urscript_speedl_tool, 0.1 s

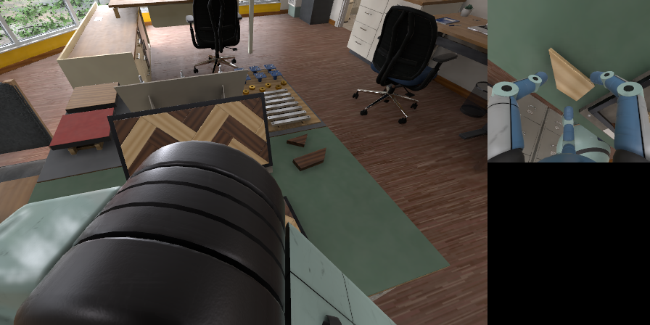R -316 562 46, 3 100 -4, 83 0 56, 75, tips 0 -46 147, 40 23 147, -40 23 147. Base. Camera 601, 0 72 69, 100 0 0

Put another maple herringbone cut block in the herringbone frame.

speedl(in_tool([0.005, 0.004, 0.048, 0.00, 0.00, -0.04]), a=5)
rq_move(135)
set_thumb([0.000, 0.027, 0.000])
set_index([-0.019, -0.006, 0.000])
set_middle([0.019, -0.001, 0.000])
set_base([0.000, 0.000, 0.00])
